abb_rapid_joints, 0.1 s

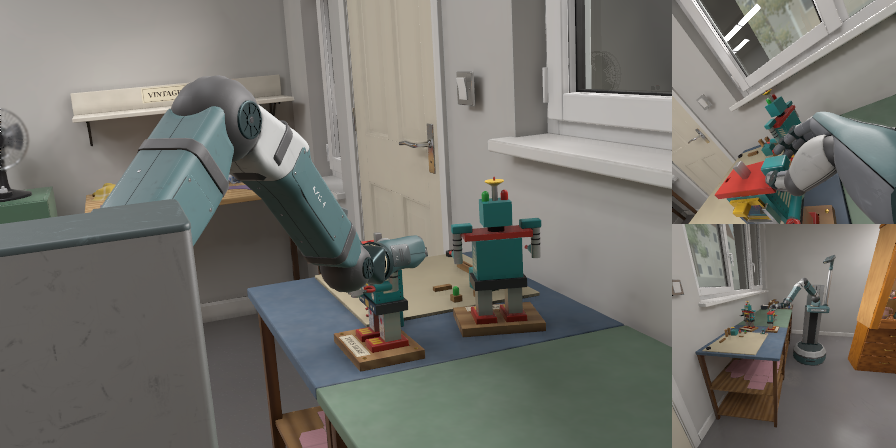R joints 46 45 94 -36 79, 614 -518 207, 95 -13 -28, -13 -99 2, 25, tips 15 26 124, 24 66 126, 7 66 126. Torso joints 555. Base. Camera -611 -80 557, 94 -26 -22, -28 -96 -8
MoveAbsJ [45.8,44.9,93.8,-36.2,79.2], vmax, fine, tool0;
g_MoveTo 25.2;
Set_thumb [14.9,25.8,124.5];
Set_index [24.1,65.8,125.6];
Set_middle [6.6,66.1,125.6];
Set_torso [555.3];
Set_base [0.0,0.0,0.0];

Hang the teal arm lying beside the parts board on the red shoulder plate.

g_MoveTo 28.5;
Set_thumb [15.1,25.2,124.5];
Set_index [24.1,68.8,125.5];
Set_middle [6.6,69.0,125.6];
